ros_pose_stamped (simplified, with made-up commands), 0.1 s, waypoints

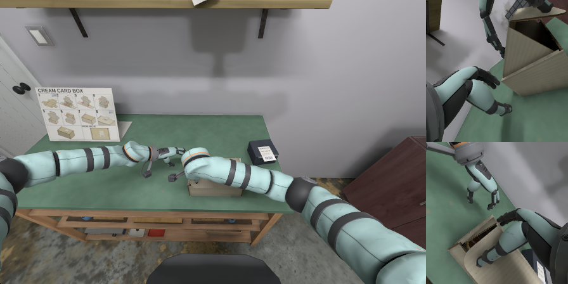R 438 77 975, 3 0 -100, 98 18 3, 81, tips 12 -10 103, 18 88 105, 3 88 105. L 517 162 928, 19 -28 -94, -50 79 -34, 49, tips 12 -9 105, 18 -69 106, 4 -70 105. Base. Head 1 44. Camera 92 3 1486, 70 1 -72, 1 -100 0
right_pose: {position: {x: 0.4378, y: 0.0770, z: 0.9752}, orientation: {x: 0.640, y: 0.768, z: 0.011, w: 0.011}}
right_gripper: {position: 0.0806}
right_thumb: {thumb_x: 0.0122, thumb_y: -0.0096, thumb_z: 0.1034}
right_index: {index_x: 0.0176, index_y: 0.0878, index_z: 0.1045}
right_middle: {middle_x: 0.0033, middle_y: 0.0880, middle_z: 0.1053}
left_pose: {position: {x: 0.5175, y: 0.1620, z: 0.9278}, orientation: {x: -0.274, y: 0.946, z: -0.165, w: 0.055}}
left_gripper: {position: 0.0486}
left_thumb: {thumb_x: 0.0124, thumb_y: -0.0086, thumb_z: 0.1047}
left_index: {index_x: 0.0175, index_y: -0.0695, index_z: 0.1056}
left_middle: {middle_x: 0.0037, middle_y: -0.0701, middle_z: 0.1052}
base: {forward: 0.0000, left: 0.0000, turn_left: 0.000}
head: {pan: 0.012, tilt: 0.765}

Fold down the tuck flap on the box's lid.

right_pose: {position: {x: 0.4355, y: 0.0760, z: 0.9686}, orientation: {x: 0.643, y: 0.765, z: 0.025, w: 0.022}}
right_gripper: {position: 0.0803}
right_thumb: {thumb_x: 0.0108, thumb_y: -0.0080, thumb_z: 0.1041}
right_index: {index_x: 0.0175, index_y: 0.0885, index_z: 0.1044}
right_middle: {middle_x: 0.0032, middle_y: 0.0878, middle_z: 0.1053}
left_pose: {position: {x: 0.5367, y: 0.1421, z: 0.9182}, orientation: {x: -0.292, y: 0.939, z: -0.180, w: 0.023}}
left_gripper: {position: 0.0489}
left_thumb: {thumb_x: 0.0125, thumb_y: -0.0089, thumb_z: 0.1050}
left_index: {index_x: 0.0175, index_y: -0.0693, index_z: 0.1056}
left_middle: {middle_x: 0.0037, middle_y: -0.0698, middle_z: 0.1060}
base: {forward: 0.0002, left: 0.0007, turn_left: -0.001}
head: {pan: 0.007, tilt: 0.764}
